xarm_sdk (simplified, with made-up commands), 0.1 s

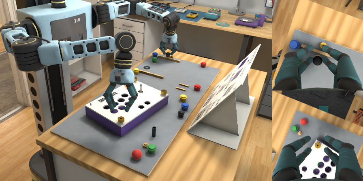R 569 -165 149, 18 -29 -94, -85 -53 0, 35, tips 19 -25 131, 19 26 131, -19 26 131, -19 -25 131. L 322 539 68, -17 30 -94, 88 48 0, 21, tips 18 19 131, 19 -19 131, -19 -20 132, -19 20 132. Base. Camera 1082 -743 679, -52 68 -52, 78 63 3
right.set_servo_cartesian([569.4, -164.6, 149.4, -179.8, -19.8, -58.4])
right.set_gripper_position(263)
right.move_thumb(18.6, -25.3, 131.3)
right.move_index(18.6, 25.5, 131.3)
right.move_middle(-18.6, 25.5, 131.2)
right.move_ring(-18.6, -25.3, 130.8)
left.set_servo_cartesian([321.8, 538.7, 67.8, -179.8, -20.0, 118.5])
left.set_gripper_position(160)
left.move_thumb(18.3, 18.7, 131.2)
left.move_index(18.6, -18.5, 131.2)
left.move_middle(-18.6, -20.0, 131.5)
left.move_ring(-18.6, 20.0, 131.6)
base.move(0.0, 0.0, 0.0)

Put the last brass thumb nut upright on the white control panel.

right.set_servo_cartesian([569.2, -164.7, 149.5, -179.8, -19.8, -58.4])
right.move_thumb(18.6, -25.2, 131.2)
right.move_index(18.6, 25.9, 131.2)
right.move_middle(-18.6, 25.7, 131.5)
right.move_ring(-18.6, -24.9, 130.6)
left.set_servo_cartesian([336.7, 522.2, 52.8, -179.7, -20.0, 113.5])
left.set_gripper_position(165)
left.move_thumb(18.3, 18.2, 131.4)
left.move_index(18.6, -18.9, 131.5)
left.move_middle(-18.6, -15.1, 130.5)
left.move_ring(-18.6, 15.1, 130.6)
base.move(0.0, 0.1, 0.0)
